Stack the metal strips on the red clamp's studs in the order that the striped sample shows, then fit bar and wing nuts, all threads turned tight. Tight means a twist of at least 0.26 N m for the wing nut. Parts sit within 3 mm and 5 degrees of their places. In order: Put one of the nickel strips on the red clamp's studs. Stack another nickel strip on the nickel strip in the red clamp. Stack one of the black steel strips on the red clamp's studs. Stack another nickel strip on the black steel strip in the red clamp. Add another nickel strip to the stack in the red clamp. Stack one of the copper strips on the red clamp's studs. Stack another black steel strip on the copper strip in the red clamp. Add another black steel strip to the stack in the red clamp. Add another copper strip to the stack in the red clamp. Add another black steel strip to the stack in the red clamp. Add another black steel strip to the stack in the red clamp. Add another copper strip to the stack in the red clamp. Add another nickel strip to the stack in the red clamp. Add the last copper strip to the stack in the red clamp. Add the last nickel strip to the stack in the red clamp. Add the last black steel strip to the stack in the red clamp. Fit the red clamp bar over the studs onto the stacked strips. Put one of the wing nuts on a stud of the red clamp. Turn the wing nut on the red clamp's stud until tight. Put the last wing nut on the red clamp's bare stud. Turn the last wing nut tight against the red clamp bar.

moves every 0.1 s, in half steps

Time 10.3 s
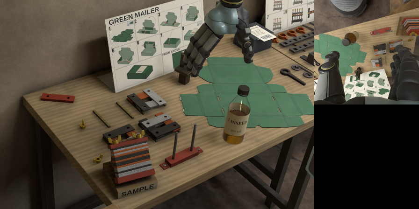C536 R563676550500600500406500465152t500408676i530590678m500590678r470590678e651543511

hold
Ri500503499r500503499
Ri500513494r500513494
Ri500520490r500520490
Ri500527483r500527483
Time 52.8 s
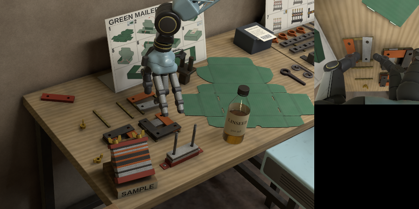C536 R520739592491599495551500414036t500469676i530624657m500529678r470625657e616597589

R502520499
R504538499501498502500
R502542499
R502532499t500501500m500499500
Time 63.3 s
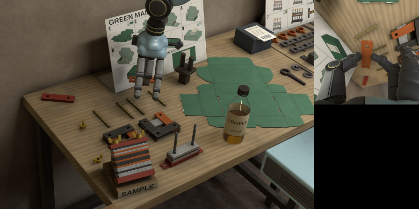C536 R512727599489599501503501400024t500475675i530599675m500522676r470600674e608587574

R524466450499566498500i500498501r500498501
R525474441500564500500
R529482434500564500500
R532486429499566498500
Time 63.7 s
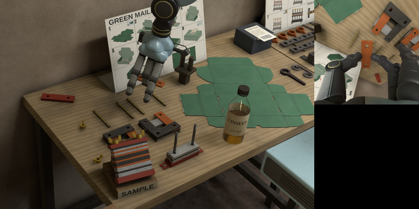C536 R517721587490599505457501410024t500475675i530597676m500522676r470599675e608576557

R531488427499566498500
R531486427499566498500
R532486429500566500500
R532488429500566500500
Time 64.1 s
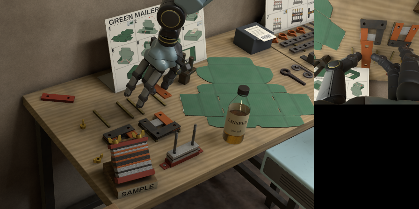C536 R524719572494599509419500441024t500475675i530597676m500522676r470599675e607569541

R533488426499566498500
R531488427499566498500
R532486429499566498500
R532486429500566500500
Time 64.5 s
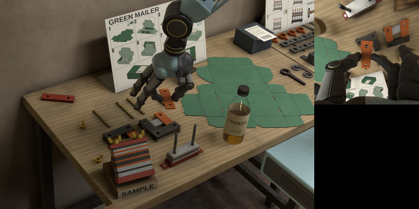C536 R530716556499599511401501485024t500475675i530597676m500522676r470599675e609564527

R532488429500566500500
R531488427499564498500
R530488429497564499500
R530488429498566501500
